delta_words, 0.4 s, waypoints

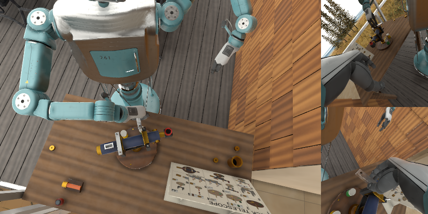R -79 851 261, 0 100 0, 97 0 23, 13, tips 15 32 124, 23 59 126, 7 60 125. L 284 817 501, 0 100 0, 56 0 83, 33, tips 15 -14 124, 15 -80 125, 6 -44 74. Base. Camera 1122, 2 94 34, 100 -2 0

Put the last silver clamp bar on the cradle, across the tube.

R right 34 down 3 near 70 ccw 1 close 13t502518494i498490497m499493497 L tipaway 0 open 1t500500500i500500500m500500500
